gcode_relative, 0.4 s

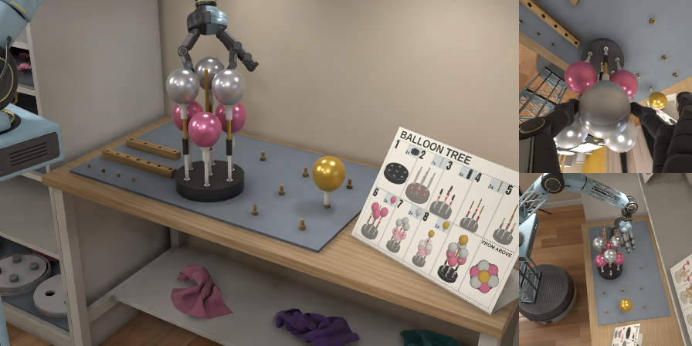R 757 46 337, -27 -33 -90, 77 -64 1, 83, tips 0 -56 176, 30 119 162, 0 50 178, -30 121 160. Camera -535 -1323 910, 67 61 -43, 68 -74 0

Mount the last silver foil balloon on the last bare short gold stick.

G91 G1 X-12.0 Y-0.6 Z-1.5 A0.8 B-3.0 C-0.1 S80.1
